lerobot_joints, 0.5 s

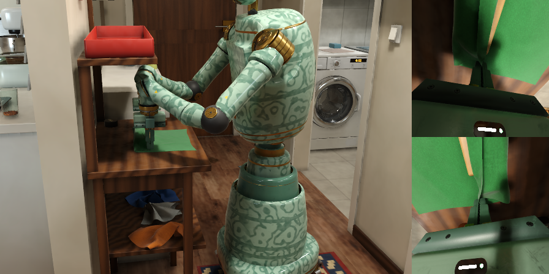R joints 45 9 -36 93 144 153 65, 497 -106 801, 0 1 -100, 100 1 0, 2. L joints 53 21 -50 94 96 -135 11, 499 125 801, 1 -1 -100, -100 0 -1, 2. Torso joints 271. Base. Camera 572 1622 1324, -17 -93 -31, -98 18 0
{"right_j1.pos": 44.6, "right_j2.pos": 8.9, "right_j3.pos": -35.6, "right_j4.pos": 93.2, "right_j5.pos": 144.3, "right_j6.pos": 153.3, "right_j7.pos": 65.3, "right_grip.pos": 2, "left_j1.pos": 53.4, "left_j2.pos": 20.6, "left_j3.pos": -50.1, "left_j4.pos": 94.0, "left_j5.pos": 96.2, "left_j6.pos": -134.9, "left_j7.pos": 11.1, "left_grip.pos": 2, "t1.pos": 270.9, "forward.pos": 0.0, "left.pos": 0.0, "turn_left.pos": 0.0}

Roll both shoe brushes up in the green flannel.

{"right_j1.pos": 42.6, "right_j2.pos": 9.0, "right_j3.pos": -35.2, "right_j4.pos": 97.2, "right_j5.pos": 142.5, "right_j6.pos": 151.6, "right_j7.pos": 66.5, "right_grip.pos": 0, "left_j1.pos": 52.0, "left_j2.pos": 21.8, "left_j3.pos": -49.9, "left_j4.pos": 98.0, "left_j5.pos": 92.6, "left_j6.pos": -133.5, "left_j7.pos": 11.3, "left_grip.pos": 4, "t1.pos": 270.9, "forward.pos": 0.1, "left.pos": -0.1, "turn_left.pos": 0.0}
